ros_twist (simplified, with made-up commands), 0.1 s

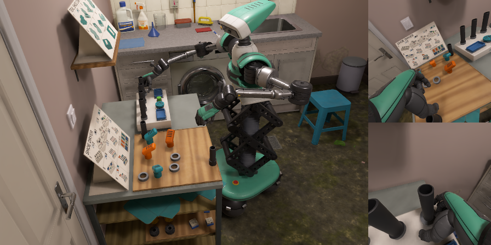R 663 -202 104, 30 51 -80, 81 -58 -7, 42, tips 15 7 124, 15 86 125, 6 43 74, -10 40 66, -21 39 59. L 335 421 232, 1 -20 -98, -100 -3 0, 29, tips 15 -16 125, 15 -77 126, 7 -44 74, -10 -41 66, -21 -39 59. Base. Camera 503 1637 1118, -4 -81 -58, -99 9 -6

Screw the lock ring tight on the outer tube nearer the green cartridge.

right_twist: {linear: {x: 0.019, y: -0.021, z: -0.011}, angular: {x: -0.18, y: -0.07, z: -0.34}}
right_gripper: {position: 0.042}
right_thumb: {thumb_x: 0.000, thumb_y: 0.000, thumb_z: 0.000}
right_index: {index_x: 0.000, index_y: 0.000, index_z: 0.000}
right_middle: {middle_x: 0.000, middle_y: 0.000, middle_z: 0.000}
right_ring: {ring_x: 0.000, ring_y: 0.000, ring_z: 0.000}
right_little: {little_x: 0.000, little_y: 0.000, little_z: 0.000}
left_twist: {linear: {x: 0.000, y: 0.000, z: 0.000}, angular: {x: 0.00, y: 0.00, z: 0.00}}
left_gripper: {position: 0.029}
left_thumb: {thumb_x: 0.000, thumb_y: 0.000, thumb_z: 0.000}
left_index: {index_x: 0.000, index_y: 0.000, index_z: 0.000}
left_middle: {middle_x: 0.000, middle_y: 0.000, middle_z: 0.000}
left_ring: {ring_x: 0.000, ring_y: 0.000, ring_z: 0.000}
left_little: {little_x: 0.000, little_y: 0.000, little_z: 0.000}
cmd_vel: {linear: {x: 0.000, y: 0.000}, angular: {z: 0.00}}
